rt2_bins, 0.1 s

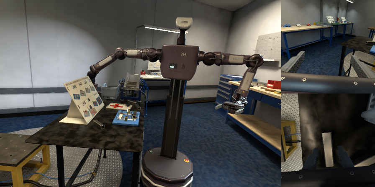R 124 -797 49, 0 0 -100, -43 90 0, 44. L 366 347 176, 83 -56 -7, -56 -83 -4, 110. Base. Camera 1415 107 462, -93 -29 -23, -31 95 7

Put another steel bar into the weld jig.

0 128 128 120 128 128 128 153 128 128 128 128 128 128 0 128 128 128
